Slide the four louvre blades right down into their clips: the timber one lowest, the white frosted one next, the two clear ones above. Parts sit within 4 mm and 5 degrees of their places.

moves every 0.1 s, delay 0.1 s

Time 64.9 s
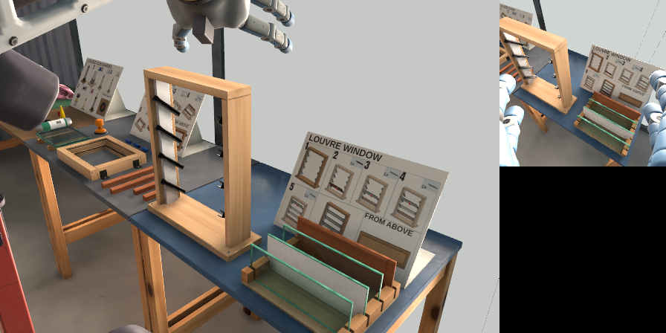C524 R493515398521544587598497478126t518426647i518574647m482574647r482426647e433523270

hold
B500500504
B500500514
B500500528
B500500541
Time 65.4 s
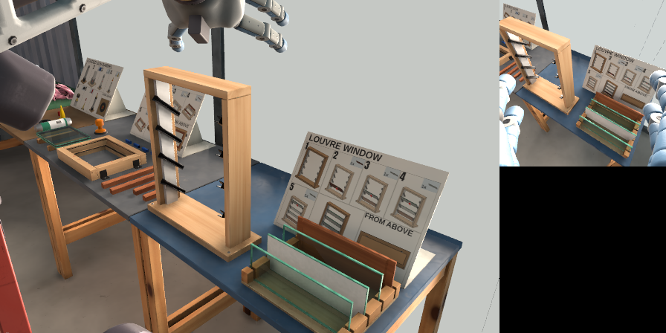C524 R488515401518544588598497482126t518426647i518574647m482574647r482426647e433523270

B500500553
B500500564
B500500572
B500500576
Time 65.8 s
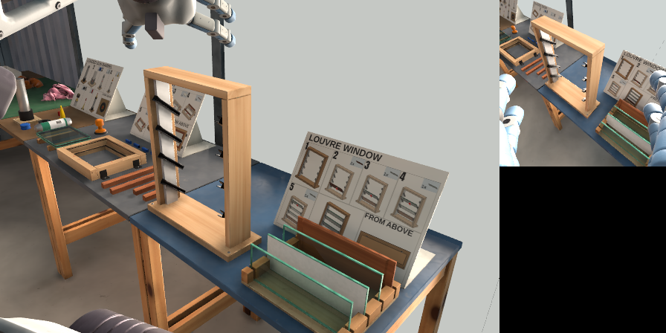C524 R465515411502544590600497499126t518426647i518574647m482574647r482426647e434523273

B500500578
B500500577
B500500574
B500500568
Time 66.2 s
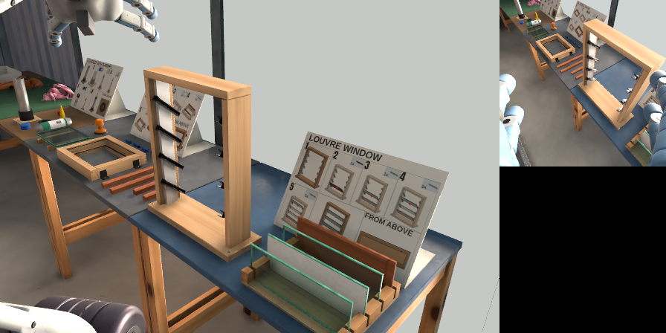C524 R434515419483544588598497521126t518426647i518574647m482574647r482426647e434523277

B500500559
B500500548
B500500535
B500500522
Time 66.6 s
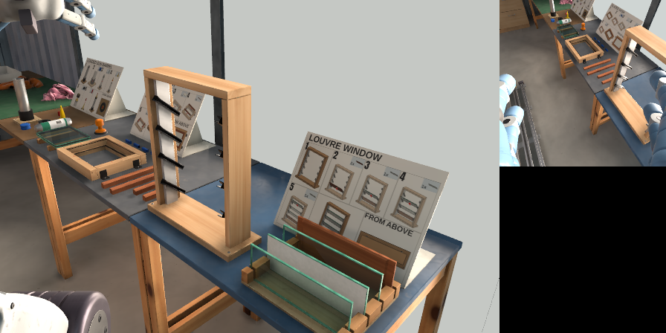C524 R413515420470544584594497535126t518426647i518574647m482574647r482426647e434523280

hold
hold
hold
hold
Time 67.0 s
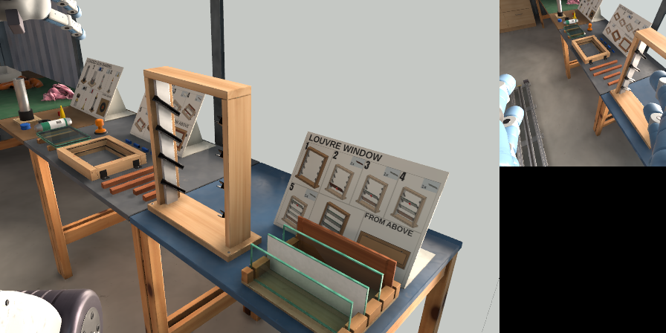C524 R411515420469544584593497537126t518426647i518574647m482574647r482426647e434523280

hold
R500502500
R500508501e502509502
R500516501e505519503
R500524502e507526503
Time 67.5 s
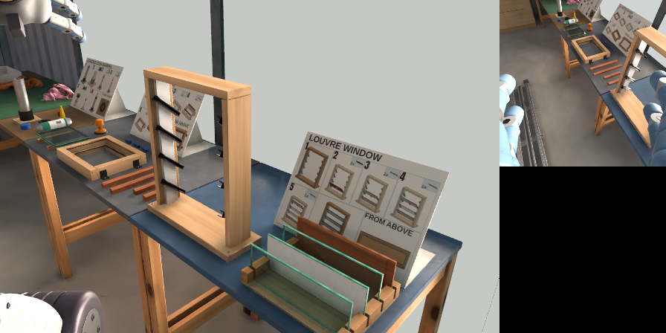C524 R411518420469545584593497537126t518426647i518574647m482574647r482426647e435527281

R500527500e507527501
R500527500e507527501
R500523500e508526501
R500522500e508525502
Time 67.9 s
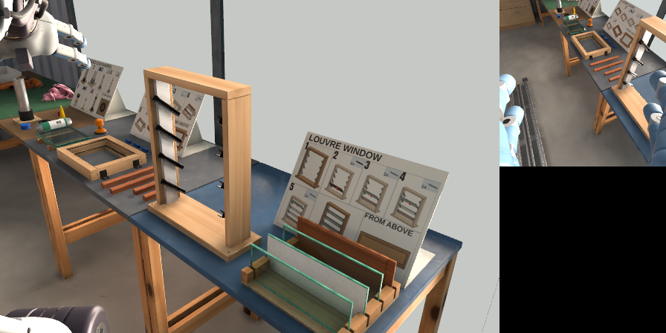C524 R411529420469544584593497537126t518426647i518574647m482574647r482426647e438538281

R500521499e508524502
R500521499e507524501
R500520500e507523502
R500521500e507523502
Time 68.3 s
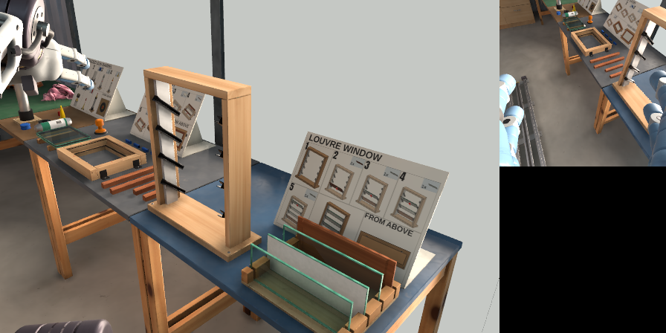C524 R411538420469544584593497536126t518426647i518574647m482574647r482426647e441548282

R500519499e506523502
R499515499e506522503
R500508500
R500502500
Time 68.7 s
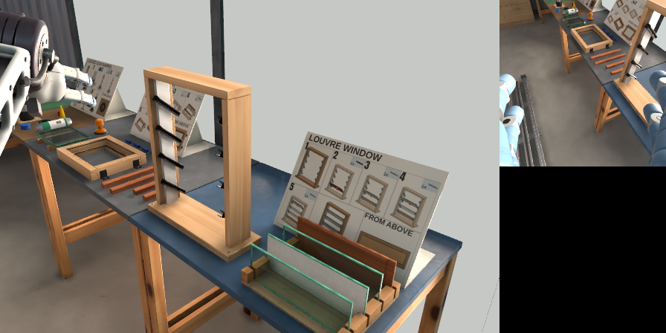C524 R411544420469544584593497536126t518426647i518574647m482574647r482426647e443556283

hold
hold
hold
R503501504499500498500t500501500i500499500m500499500r500501500
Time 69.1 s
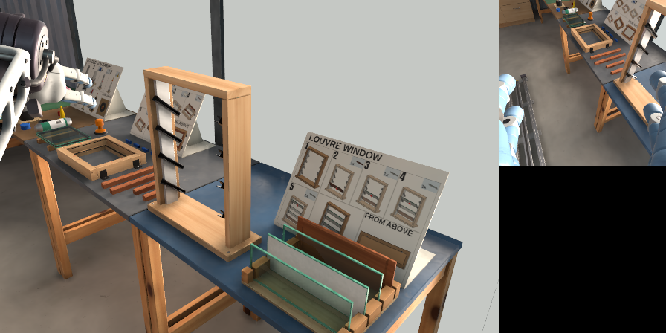C524 R411544420469544584593497536126t518426647i518574647m482574647r482426647e443556283

R508501511498501495500t500504500i500496500m500496500r500504500
R518502523496502489500t500508500i500492500m500492500r500508500
R528503533493503484500t500510500i500490500m500490500r500510500
R539506540490504481500t500510500i500490500m500490500r500510500
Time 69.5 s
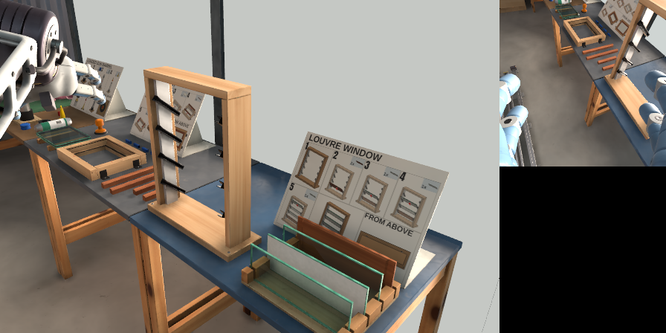C524 R418545428477553582593486535115t518434647i518566647m482566647r482434647e434549290

R547508542489503480500t500508500i500490500m500490500r500510500
R552510541488502481500t500506500i500490500m500490500r500510500
R554512537487502483500t500505500i500489500m500489500r500511500
R556514533487501485500t500506500i500489500m500489500r500511500
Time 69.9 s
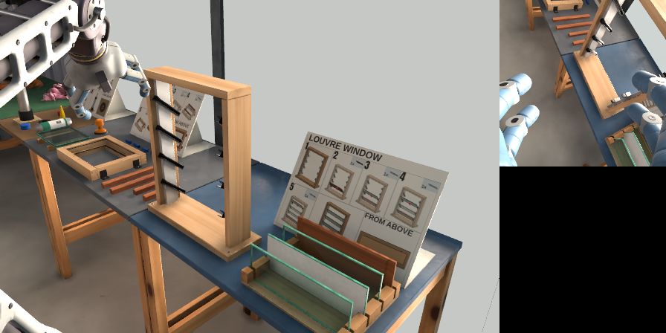C524 R442550446498572569587467537091t518444647i518551647m482551647r482449647e425537312

R558515529486500487500t500507500i500489500m500489500r500511500
R560517525486500489500t500508500i500489500m500489500r500511500
R560519521486500490500t500508500i500489500m500489500r500511500
R561521517486499492500t500508500i500489500m500489500r500511500
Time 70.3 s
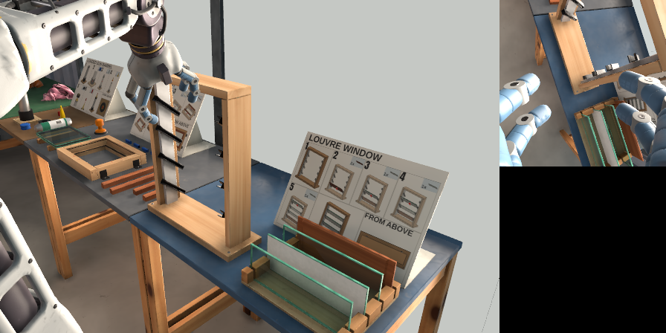C524 R464556454508583556582463544071t518453647i518540647m482540647r482460647e425530335

R561522514487499493500t500508500i500488500m500488500r500512500
R562523510487498495500t500508500i500488500m500488500r500512500
R561525507487498496500t500509500i500493500m500493500r500507500
R561528505487498497500t500510500i500494500m500494500r500506500
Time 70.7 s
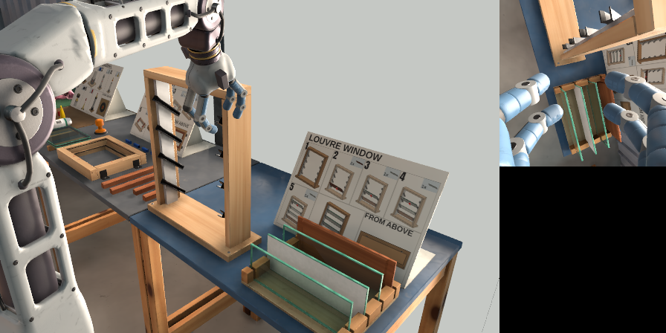C524 R490566458512591539578467554048t518463647i518527647m482527647r482473647e434528355

R559528502488498498500t500511500i500496500m500496500r500504500
R559531499489498499500i500498499m500498499r500502499
R558533497489498500500t500508498i500486496m500486496r500514496
R557535496489498501500t500502500i500499500m500499500r500501500
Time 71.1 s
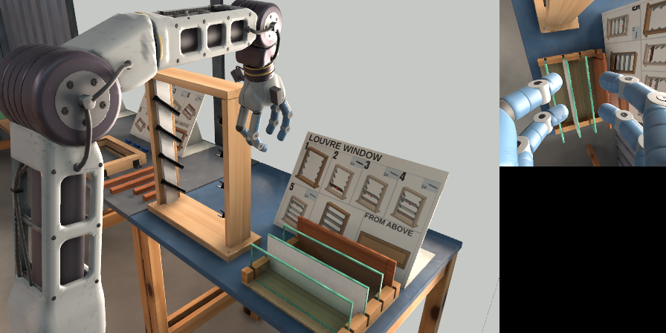C524 R514579458512596524575476561031t518474647i518522646m482522646r482478646e447530371

R555537495490497502500t500502499i500499500m500499500r500501500
R553539493491497502500t500501501i500506502m500506502r500494502
R551542493491498503500
R548546495492498503500
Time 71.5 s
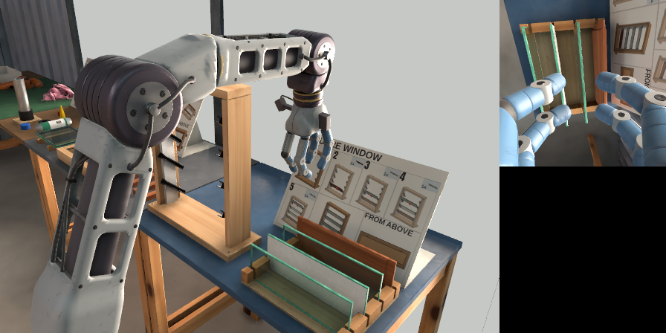C524 R537595455507599511574488567029t518477647i518522647m482522647r482478647e464537383

R545550497493498503500i500501500m500501500r500499500
R540552500494498503500
R535555505495498503500
R526554512496498502500
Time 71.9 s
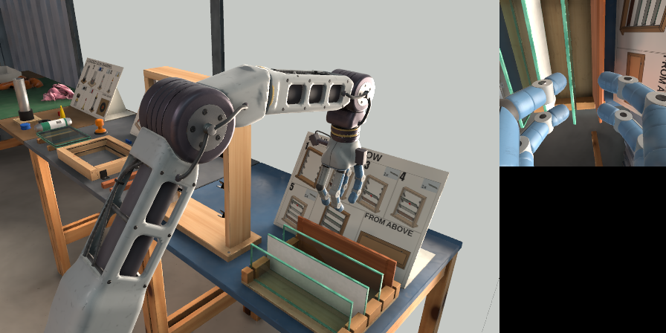C524 R554616454501600502572498569030t518477647i518523647m482523647r482477647e480548393

R517549516
R509535515499500500500
R504520510
R501509506
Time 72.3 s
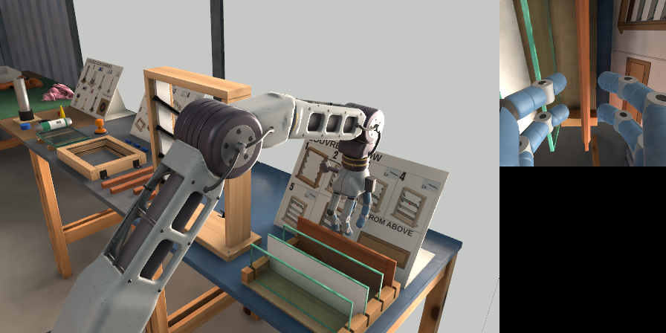C524 R559632460500600500571500570030t518477647i518523647m482523647r482477647e488556400

hold
hold
hold
R500506498500499500500
R501513496
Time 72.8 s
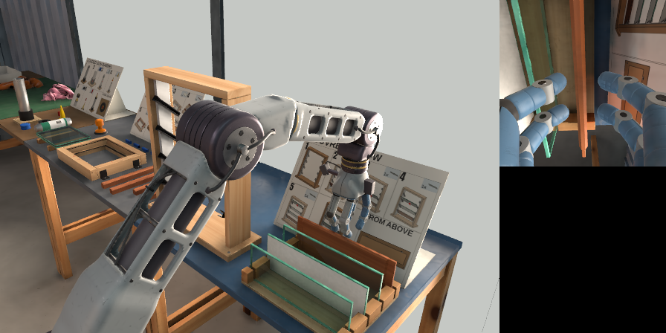C524 R559633460500600500571500570030t518477647i518523647m482523647r482477647e488556400

R501521496
R501525496
R500522498
R500515499
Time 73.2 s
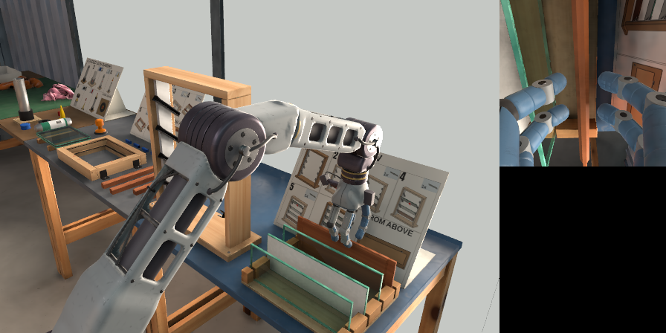C524 R559642459500600500571500571030t518477647i518523647m482523647r482477647e489557400

R500507500
hold
R500500500
hold
Rt500503500i500498500m500498500r500502500
R500501500t500506500i500495500m500495500r500505500
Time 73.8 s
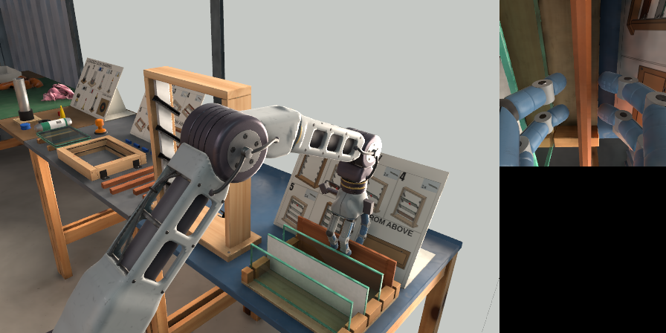C524 R559644459500600500571500571029t518478647i518523647m482523647r482477647e489557400

Rt500506500i500495500m500495500r500505500
Rt500506500i500495500m500495500r500505500
Rt500506500i500495500m500495500r500505500
Rt500506500i500495500m500495500r500505500
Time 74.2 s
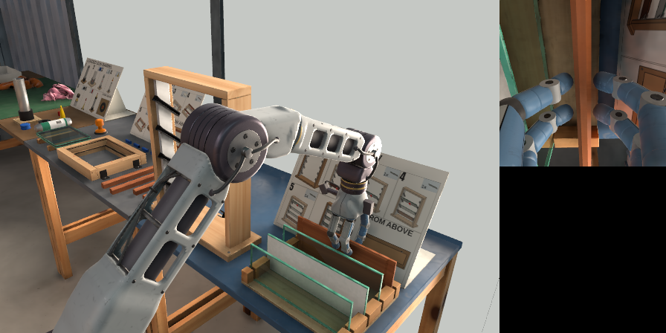C524 R559645459500600500571500571015t518485647i518517647m482517647r482483647e489557400

Rt500506500i500494500m500494500r500505500
Rt500501500i500494500m500494500r500506500
Ri500500499m500499499r500506500
Rt500508497i500491496m500491496r500508497
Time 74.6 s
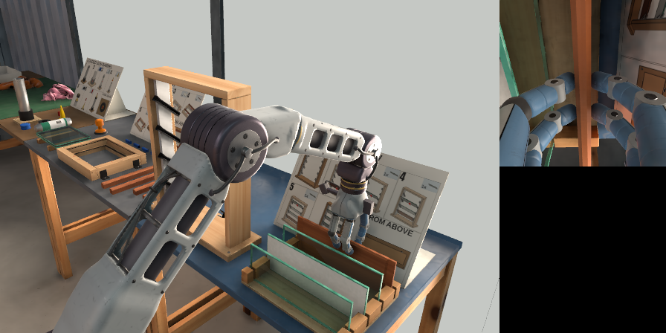C524 R559645459500600500571500571011t518487648i518514648m482514648r482487648e489557400

Rt500521490i500475487m500475487r500524487
Rt500530483i500461476m500461476r500536476
Rt500532480i500457470m500457470r500540471
Ri500457471m500457471
R500498500t500531481r500539473
R500491500
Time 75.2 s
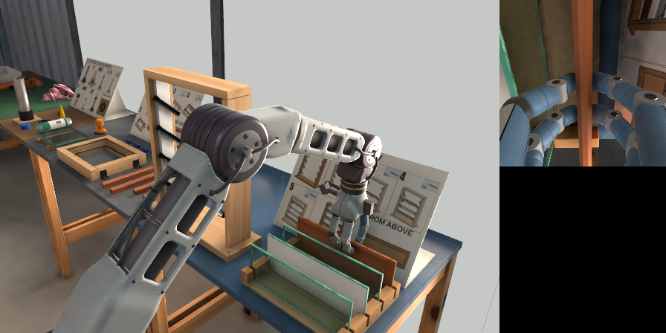C524 R559645459500600500571500571007t518490647i518513646m482513646r482490646e489557400

R500482500
R500469500
R499459500
R495451498501500499500
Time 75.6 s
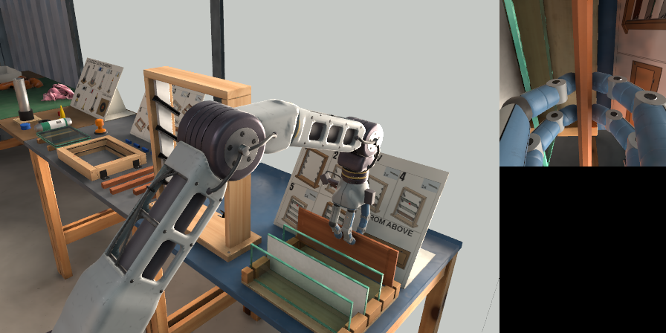C524 R559633459500600500571500571007t518490647i518513646m482513646r482490646e487555399

R490448495
R479449489503500498500
R468458484504500497500
R457469478505500495500
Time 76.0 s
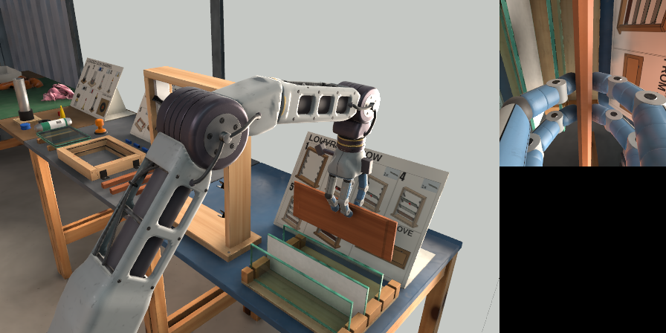C524 R551613455504600504571495571007t518490647i518513646m482513646r482490646e477545391

R452482476505500494500
R449491473506500494500
R448498473507500493500
R446502475508500492500
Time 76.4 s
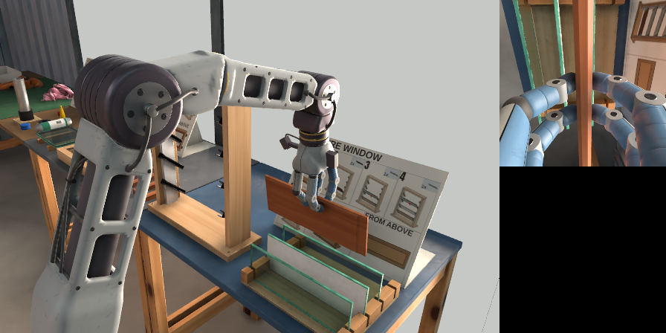C524 R531609445513598512569482570007t518490647i518513646m482513646r482490646e454532373

R445502477509500492500
R444503482509500492500
R443503487509500491500
R442504496509500491500
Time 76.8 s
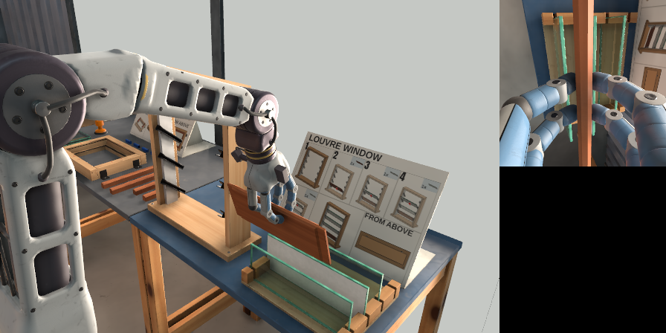C524 R508610438526593525566464566007t518490647i518513646m482513646r482490646e432528353

R442503503510500491500
R445504512510500492500
R449504517509499492500
R455504523508499493500
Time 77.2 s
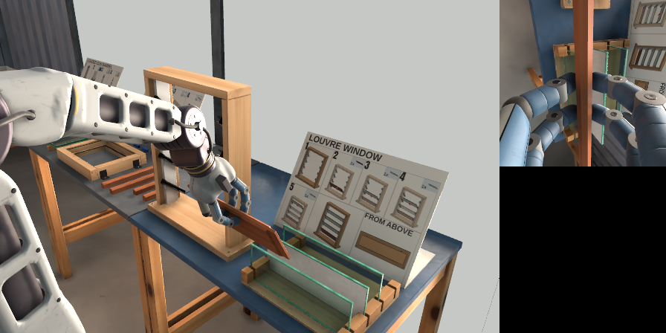C524 R485612442538585537560447560007t518490647i518513646m482513646r482490646e425530337

R459503525508500493500
R463504530508500494500
R463504533507500494500
R463504538507500494500
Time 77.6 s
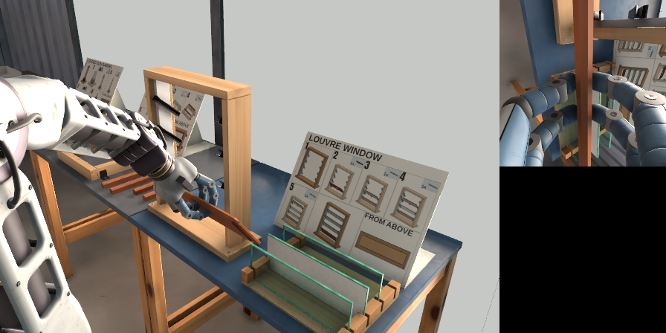C524 R468613456548575546553434553007t518490647i518513646m482513646r482490646e431529339

R461504541508500493500
R461504542507500494500
R460504542506499495500
R461504542505499496500
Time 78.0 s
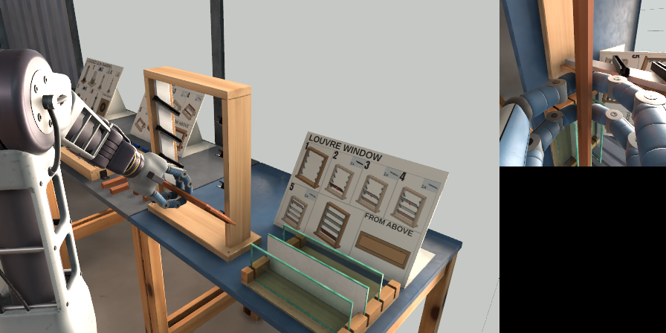C524 R454615472553567551548426547007t518490647i518513646m482513646r482490646e432528357

R462504542504500497500
R469505539503500498500
R478508534
R492511526
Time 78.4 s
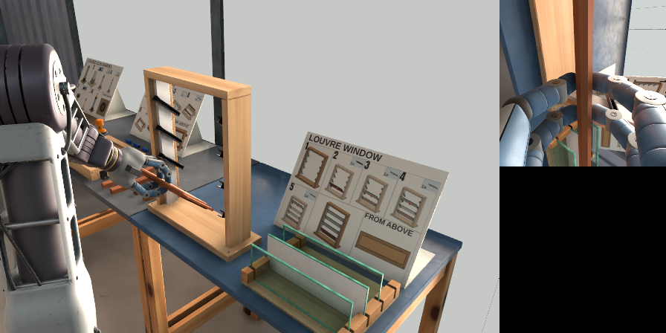C524 R440617489556563554545423545007t518490647i518513646m482513646r482490646e427530375

R501512518
R506509510
R505505506
hold
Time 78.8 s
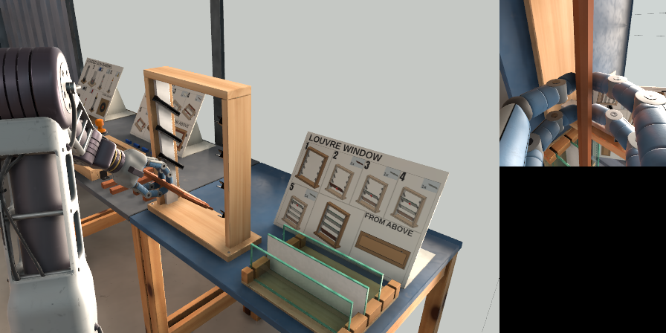C524 R442621494555563554545423545007t518490647i518513646m482513646r482490646e426532381

hold
R500500499501500499500
hold
R500500500
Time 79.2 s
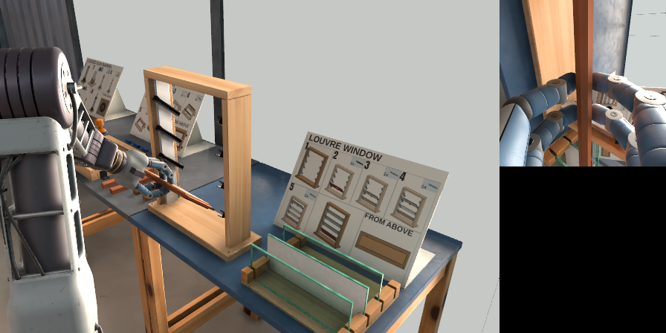C524 R442621494556563554544422544007t518490647i518513646m482513646r482490646e426532382

R501500501
R504504503
R508509504500499501500
R510511505499499501500
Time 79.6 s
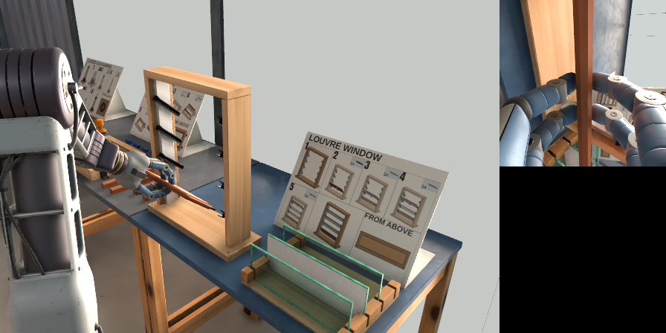C524 R444623495555563555545422544007t518490647i518513646m482513646r482490646e426532383

R510510506
R508509507
R506508506
R505506505
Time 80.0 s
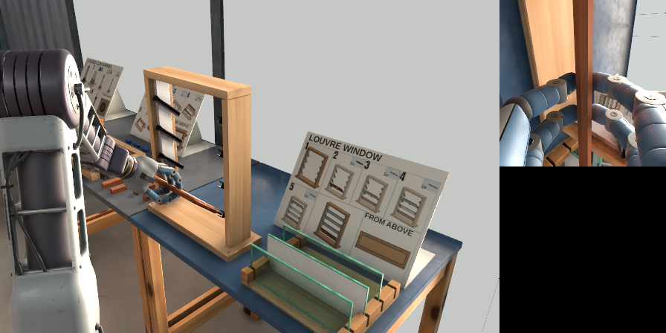C524 R447627498555564554545423545007t518490647i518513646m482513646r482490646e427534387

R505505505
R504503503
hold
hold
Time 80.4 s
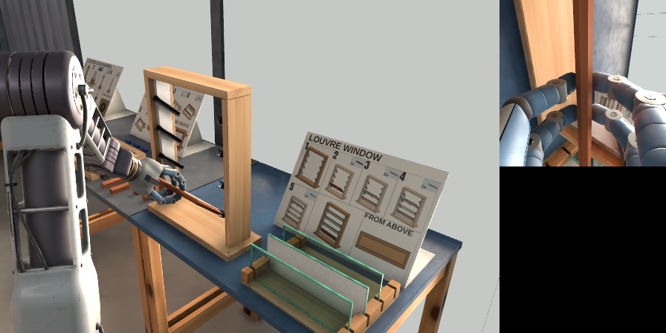C524 R449629499555564554545423545007t518490647i518513646m482513646r482490646e427534389

hold
R504505504
R508510508m500459472r500539472
R512515512
R514516513
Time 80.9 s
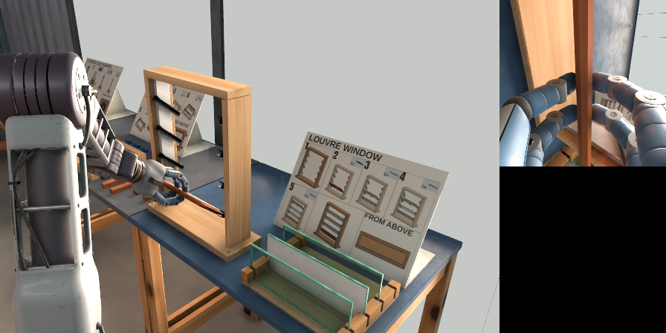C524 R452633502555564554545423545007t518490647i518513646m482513646r482490646e428536393

R515518515
R515517515
R514516514
R513514512
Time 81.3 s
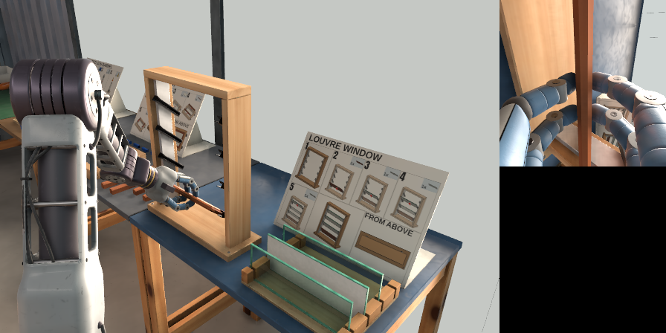C524 R458639508555563554545423545007t518490647i518513646m482513646r482490646e429539401

R509510508
R506506505
hold
R502502502
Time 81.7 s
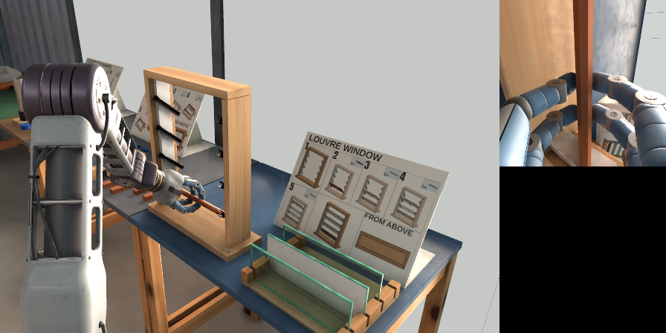C524 R460642510555563555544423545008t519490647i518513646m482513646r482489646e430541404

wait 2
Rt500516492i500476489m500477489r500522489
Rt500501500i500499500m500499500r500501500
R502501501t500499500i500501500m500501500r500500501
Rr500500499
R501501500t500500499r500500499
R499499499t500500499i500500499m500501500
R495495495t500496500i500504500m500504500r500496500
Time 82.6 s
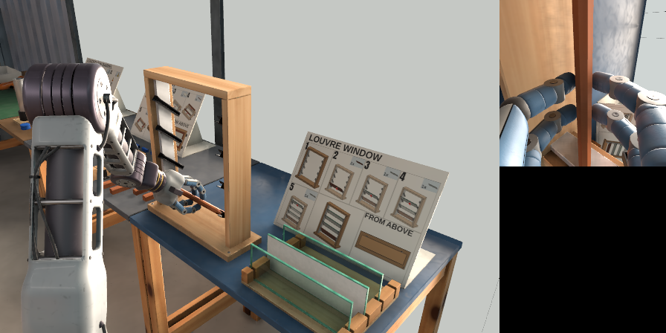C524 R460642510555563555544423545012t519487647i518515647m482515647r482487646e430541404

R491489491t500493500i500507500m500507500r500494500
R485481484t500493500i500505500m500505500r500494500
R481475477t500497500i500502500m500501500r500497500
R484469467i500499500
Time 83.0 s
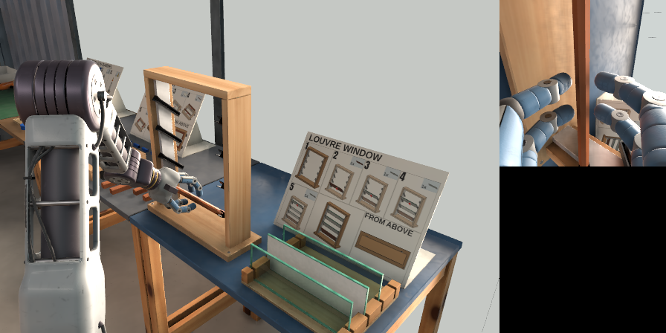C524 R455635504555563555544422545025t519480647i518521646m482520647r482481646e428537396

R491467461
R505469456
R518475456498500501500i500499500
R531481457497500503500
